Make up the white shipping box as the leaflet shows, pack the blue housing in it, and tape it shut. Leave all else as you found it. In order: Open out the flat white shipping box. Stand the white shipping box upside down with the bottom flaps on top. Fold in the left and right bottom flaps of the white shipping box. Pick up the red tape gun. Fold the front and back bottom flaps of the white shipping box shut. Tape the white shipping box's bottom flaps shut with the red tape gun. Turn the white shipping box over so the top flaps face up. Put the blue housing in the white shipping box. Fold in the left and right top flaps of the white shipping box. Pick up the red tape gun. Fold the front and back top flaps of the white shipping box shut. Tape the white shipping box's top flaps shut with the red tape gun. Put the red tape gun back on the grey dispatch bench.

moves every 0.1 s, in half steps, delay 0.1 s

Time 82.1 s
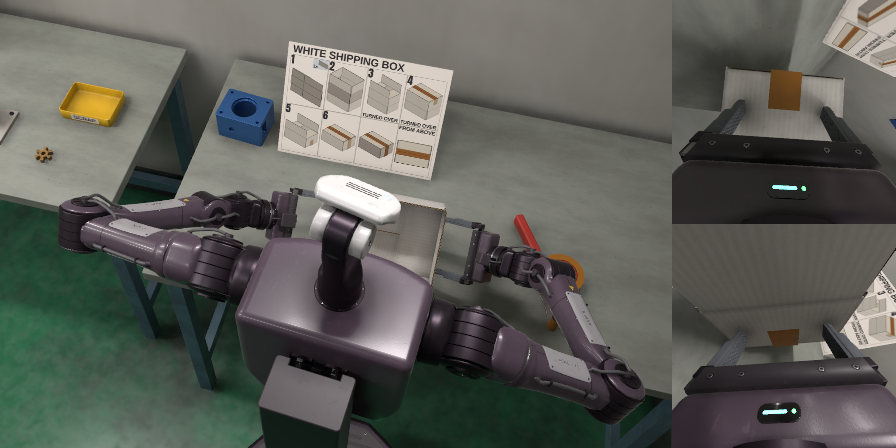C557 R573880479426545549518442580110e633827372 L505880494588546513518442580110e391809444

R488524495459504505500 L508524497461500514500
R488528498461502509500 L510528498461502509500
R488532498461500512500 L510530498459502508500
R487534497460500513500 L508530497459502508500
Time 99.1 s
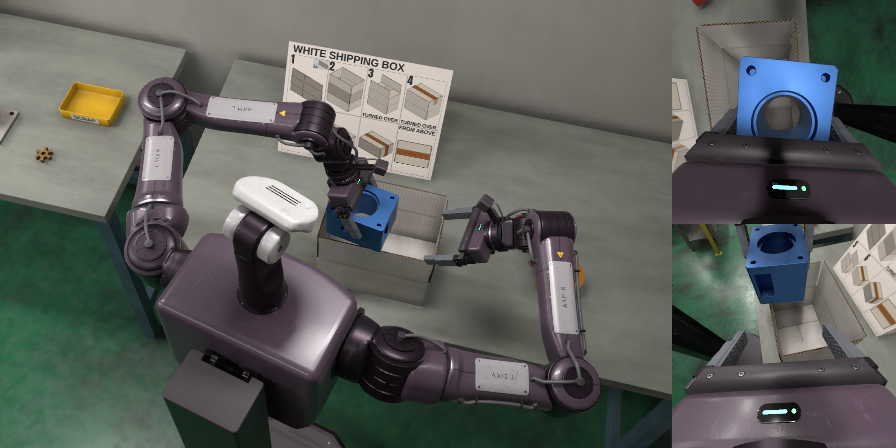C557 R566843465424558528534500594110e615807373 L530846478538591486464500407100e429781490

B523463540
B520468535
B517473530
B513478524
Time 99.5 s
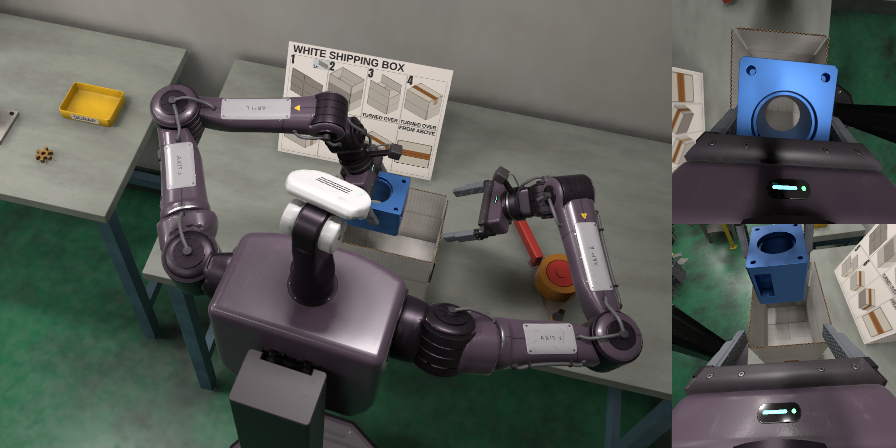C557 R573843478421558518523500597110e632807391 L536846486539591490476500403100e434781486

B510484517
B506490510
hold
hold
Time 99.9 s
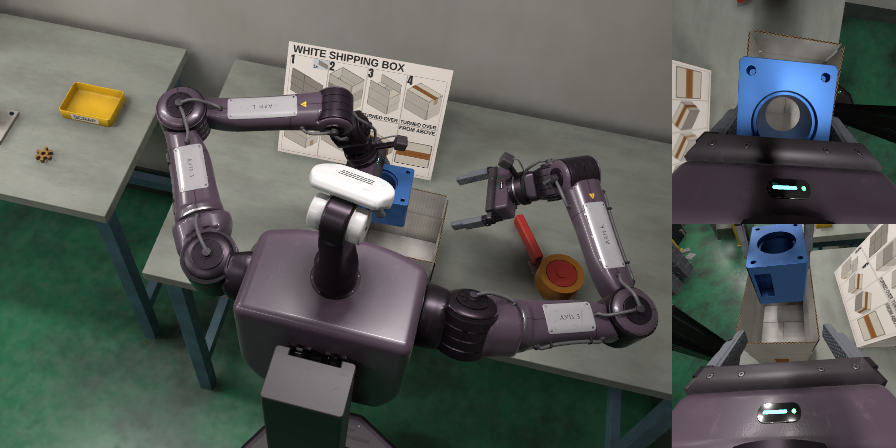C557 R576843484420558515518500598110e637807397 L539846490540591492480500402100e436781485

hold
hold
hold
hold
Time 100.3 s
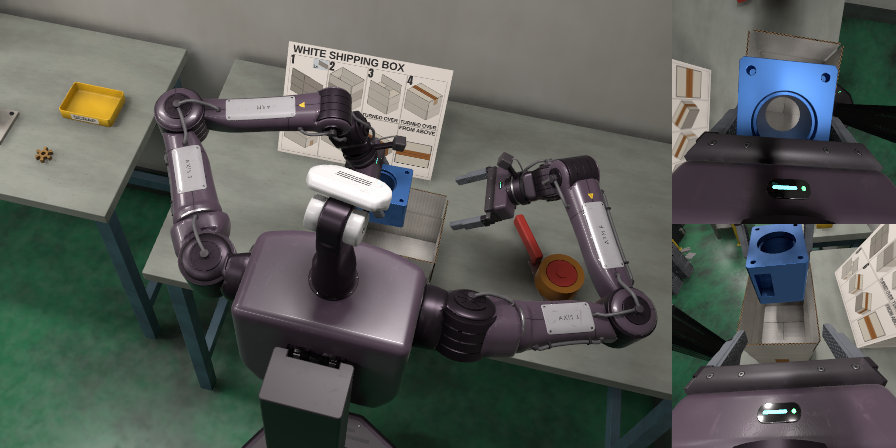C557 R575843483420559515518500598110e637807397 L538845489540591492480500402100e436781486

hold
hold
hold
hold
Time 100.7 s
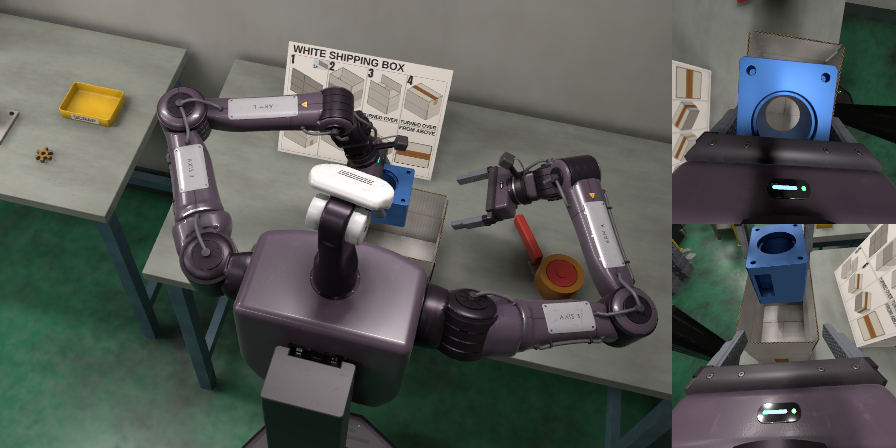C557 R576843483420558515518500598110e637807397 L538846490540591492480500402100e436781486

L519500477500506500500
L542516460500510500500
L533542468
L509562489
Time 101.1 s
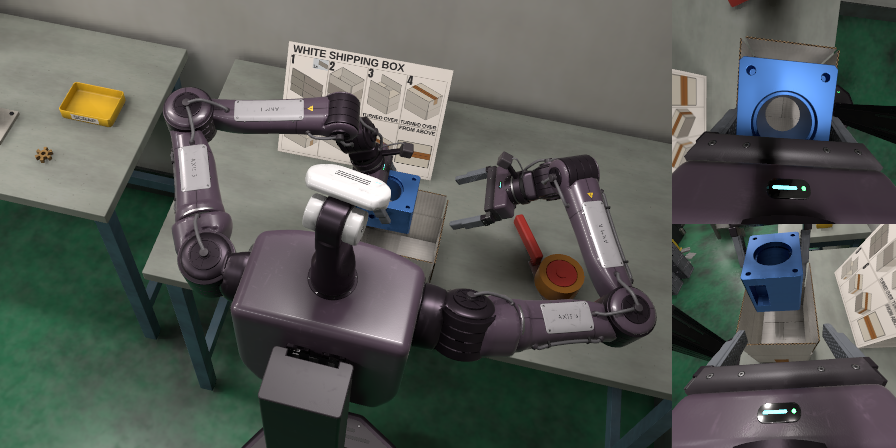C557 R575843483420559515518500598110e637807397 L544850485540591490476500403100e443783487

L491572498
L487570500
L490572499
L495572496
